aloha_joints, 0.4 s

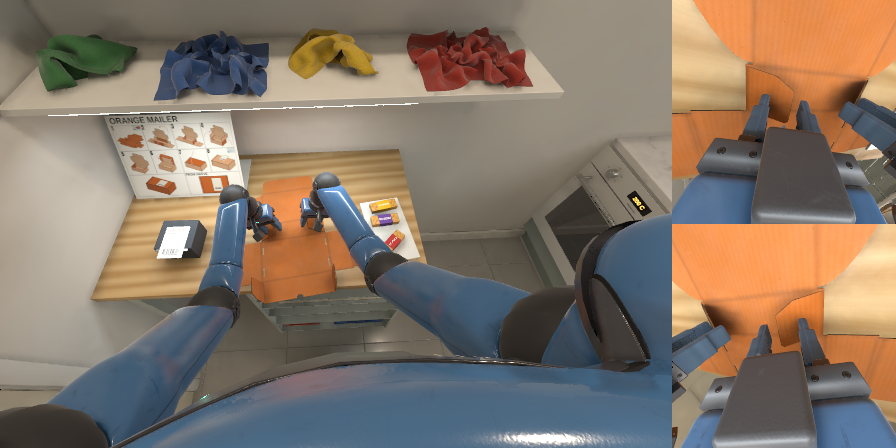R joints -14 29 59 14 -78 13, 613 -30 45, 11 28 -95, 0 -96 -28, 41. L joints -6 28 60 16 -82 2, 616 101 44, 9 -28 -96, -6 -96 27, 41. Torso joints 823. Base. Camera 97 -14 854, 51 -11 -85, -21 -98 0
[-0.102, 0.488, 1.055, 0.272, -1.425, 0.035, 0.43, -0.239, 0.504, 1.031, 0.250, -1.363, 0.226, 0.43, 0.823, 0.000, 0.000, 0.000]

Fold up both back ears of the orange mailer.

[-0.106, 0.506, 0.961, 0.310, -1.354, 0.009, 0.44, -0.248, 0.532, 0.919, 0.285, -1.279, 0.207, 0.44, 0.823, 0.000, 0.000, 0.000]
